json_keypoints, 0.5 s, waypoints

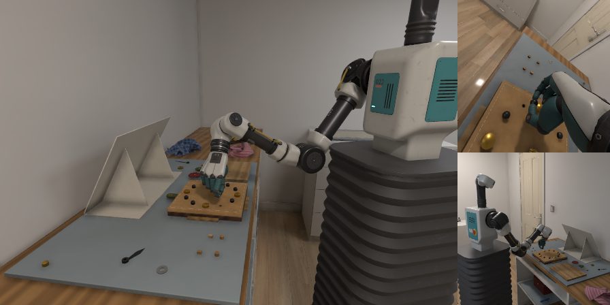R 526 -104 77, 0 0 -100, 43 90 0, 4, tips 18 33 106, 18 58 108, 7 45 63, -10 43 56, -22 42 51. Base. Camera 635 620 434, -18 -94 -28, -98 19 0
{"arm": {"points": [526.9, -104.5, 197.1, 521.5, -115.0, 77.1, 531.5, -93.8, 77.1], "thumb": [17.7, 33.0, 106.4], "index": [18.2, 58.4, 108.2], "middle": [6.6, 44.6, 62.6], "ring": [-10.0, 43.0, 55.6], "little": [-22.1, 41.6, 50.6]}, "base": [0.0, 0.0, 0.000]}

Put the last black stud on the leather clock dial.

{"arm": {"points": [526.2, -104.5, 177.0, 521.8, -113.2, 57.0, 530.3, -95.1, 57.0], "thumb": [17.8, 37.8, 103.9], "index": [19.3, 51.7, 105.4], "middle": [6.6, 44.1, 62.8], "ring": [-10.4, 42.3, 55.8], "little": [-21.8, 41.5, 50.5]}, "base": [0.0, -0.1, 0.000]}
